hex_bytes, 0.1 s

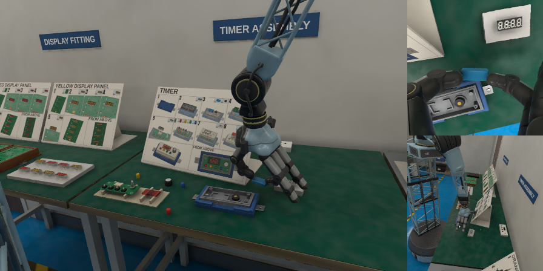R 138 384 681, 11 99 12, 75 0 -66, 36, tips 0 -31 158, 30 113 167, 0 28 160, -30 113 166. Base. Camera 1216, -2 34 94, 100 5 0

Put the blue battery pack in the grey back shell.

72973E7D682B82972DCA8800800800800800800800800800800800800800800800
